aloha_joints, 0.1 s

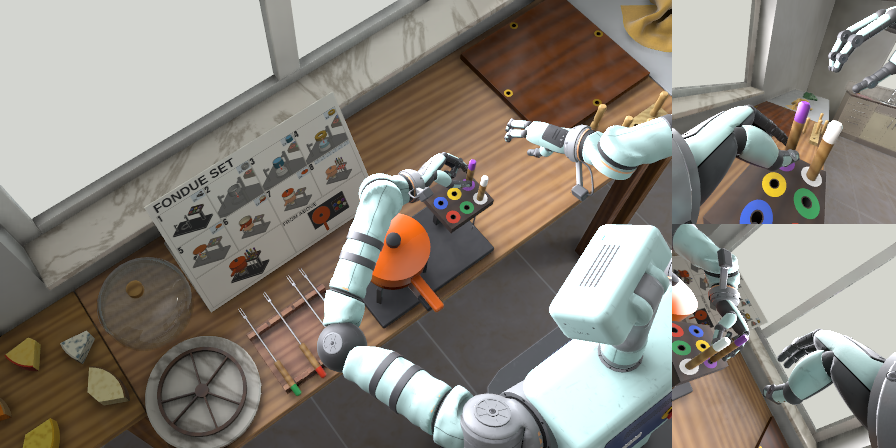R joints 148 88 -107 138 -133 63 -127, 468 -147 320, 45 2 -89, 82 39 42, 38, tips 12 14 104, 18 64 105, 3 65 106. L joints 78 39 -48 86 136 -58 34, 509 -67 217, -59 -65 -49, -70 71 -9, 2, tips 13 -29 104, 13 -51 105, 6 -37 54. Torso joints 185. Base. Camera 8 530 1558, 38 -22 -90, -57 -82 -5
[1.363, 0.682, -0.834, 1.503, 2.376, -1.015, 0.600, 0.03, 0.013, -0.029, 0.104, 0.013, -0.051, 0.105, 0.006, -0.037, 0.054, 2.585, 1.536, -1.867, 2.416, -2.323, 1.105, -2.217, 0.47, 0.012, 0.014, 0.104, 0.018, 0.064, 0.105, 0.003, 0.065, 0.106, 0.185, 0.000, 0.000, 0.000]

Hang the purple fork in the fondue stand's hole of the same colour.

[1.350, 0.677, -0.836, 1.500, 2.369, -1.013, 0.586, 0.00, 0.013, -0.036, 0.103, 0.014, -0.046, 0.103, 0.006, -0.037, 0.055, 2.586, 1.536, -1.866, 2.416, -2.322, 1.106, -2.217, 0.47, 0.012, 0.014, 0.104, 0.018, 0.065, 0.105, 0.003, 0.064, 0.106, 0.185, 0.000, 0.000, 0.000]
